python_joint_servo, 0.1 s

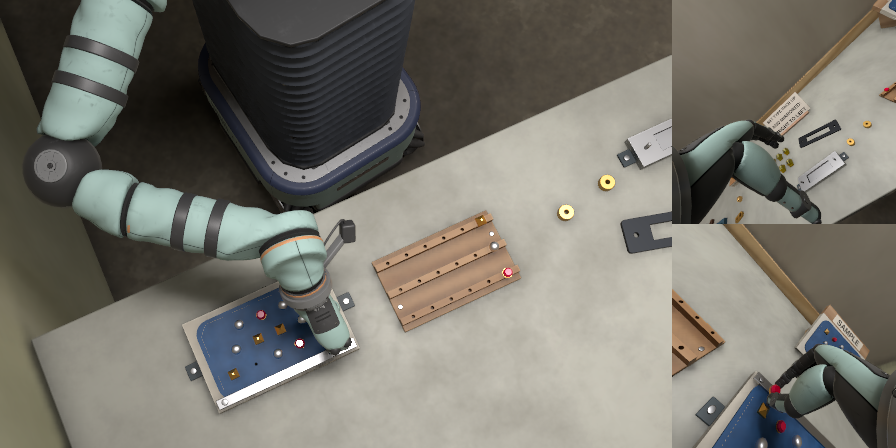R joints 56 68 -50 103 69 -80 84, 573 -300 64, 0 0 -100, 99 -16 0, 3, tips 13 27 104, 13 49 105, 6 38 53. L joints 77 82 -37 118 112 -107 88, 494 265 295, 0 0 -100, -100 0 0, 81, tips 13 10 103, 18 -89 104, 3 -90 105. Torso joints 220. Base. Camera 702 -375 1265, -21 13 -97, 54 84 0
right.servo_j([0.971, 1.182, -0.866, 1.802, 1.202, -1.393, 1.458])
right.gripper.move(0.003)
right.move_thumb(0.013, 0.027, 0.104)
right.move_index(0.013, 0.049, 0.105)
right.move_middle(0.006, 0.038, 0.053)
left.servo_j([1.344, 1.429, -0.649, 2.059, 1.948, -1.867, 1.536])
left.gripper.move(0.081)
left.move_thumb(0.013, 0.010, 0.103)
left.move_index(0.018, -0.089, 0.104)
left.move_middle(0.003, -0.090, 0.105)
torso.move(0.220)
base.move(0.000, 0.000, 0.000)

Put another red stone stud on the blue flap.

right.servo_j([0.889, 1.301, -0.825, 1.805, 1.226, -1.268, 1.342])
right.gripper.move(0.000)
right.move_thumb(0.014, 0.038, 0.100)
right.move_index(0.015, 0.038, 0.102)
right.move_middle(0.006, 0.037, 0.053)
left.servo_j([1.345, 1.428, -0.650, 2.058, 1.948, -1.868, 1.536])
